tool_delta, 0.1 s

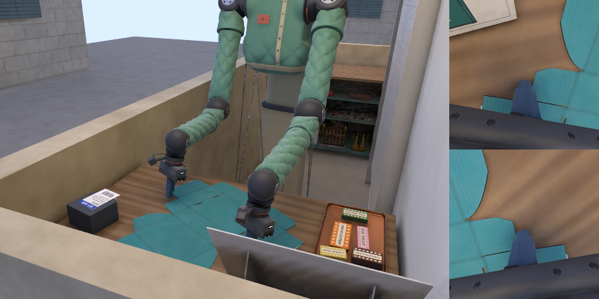R -192 685 1185, -16 98 -13, -66 0 75, 0. L 83 685 867, -16 98 -13, -65 0 76, 0. Base. Camera 709, 1 39 92, 100 -2 0

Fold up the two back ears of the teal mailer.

R498500508 L499500508500500500500 B500500500
